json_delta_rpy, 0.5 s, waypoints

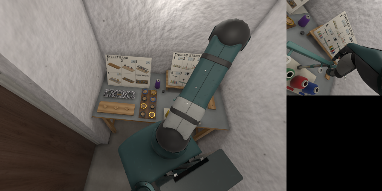R 275 -370 286, -19 -26 -95, 81 -59 0, 20, tips 16 22 124, 16 71 125, 7 44 74. Base. Camera 1 143 1073, 46 -23 -86, -44 -90 0

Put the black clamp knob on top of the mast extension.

{"arm": {"position": {"x": 7.8, "y": 10.9, "z": 38.9}, "rotation": {"roll": -0.1, "pitch": 0.1, "yaw": 1.8}, "thumb": {"thumb_x": 0.0, "thumb_y": -0.7, "thumb_z": 0.0}, "index": {"index_x": -0.1, "index_y": -0.3, "index_z": 0.0}, "middle": {"middle_x": 0.0, "middle_y": 0.0, "middle_z": 0.4}}}
